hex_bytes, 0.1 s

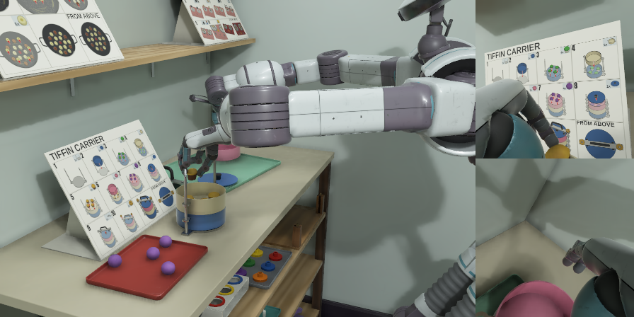R -60 541 2078, 3 100 7, 26 -8 96, 119, tips 22 -37 138, 30 151 138, 6 152 139. L -124 480 1443, -24 94 23, 96 19 22, 11, tips 22 -37 152, 23 -82 154, 9 -56 79. Base. Camera 635, 0 29 96, 100 -1 0

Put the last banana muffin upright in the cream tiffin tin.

8008008008008008000008008008008008008008008008007ED8378758048027E5FED800800800800800800800800800800800800
